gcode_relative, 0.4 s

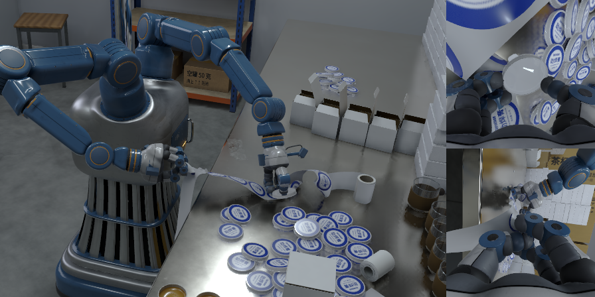R 314 -408 88, 91 37 -17, 16 6 98, 0, tips 0 4 100, 20 2 107, -20 -2 105. L 563 -342 31, 31 -48 -82, 29 -77 56, 44, tips 0 39 109, 14 -30 107, -18 -24 107. Camera 639 -1519 803, -17 85 -49, 97 23 6

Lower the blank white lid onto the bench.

T1 G91 G1 X-0.1 Y0.6 Z-0.3
T2 G91 G1 X0.0 Y0.0 Z0.0 A0.0 B0.0 C0.0 S28.4
